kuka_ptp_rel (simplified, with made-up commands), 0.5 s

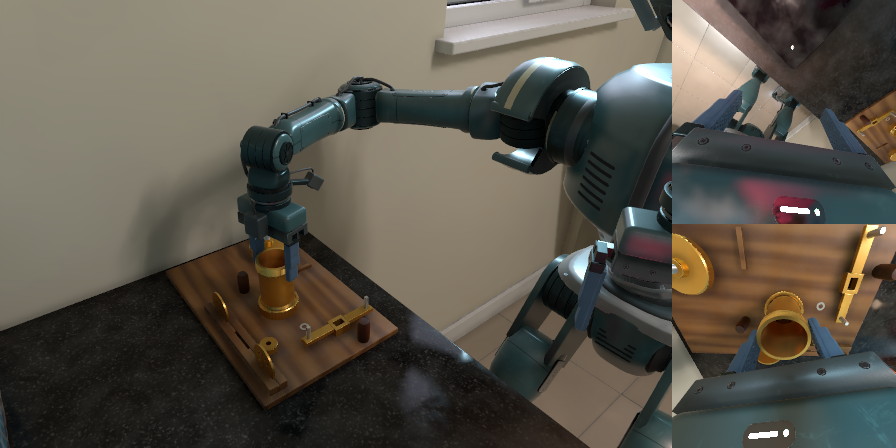R joints 73 70 -71 98 84 -92 -168, 451 -397 106, 2 0 -100, -26 97 -1, 65. L joints 120 36 -93 126 -63 88 -63, 307 98 248, 1 0 -100, 48 -88 0, 110. Torso joints 374. Base. Camera 758 184 586, -51 -68 -52, -80 60 -1

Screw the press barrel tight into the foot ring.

R: PTP_REL {A1 -0.44, A2 -0.17, A3 -0.10, A4 -0.19, A5 -0.13, A6 0.37, A7 29.03}
R: GRIP(54.9)
L: PTP_REL {A1 -0.16, A2 -0.04, A3 -0.15, A4 0.08, A5 -0.23, A6 -0.15, A7 0.06}
SET_torso({t1 1.5})
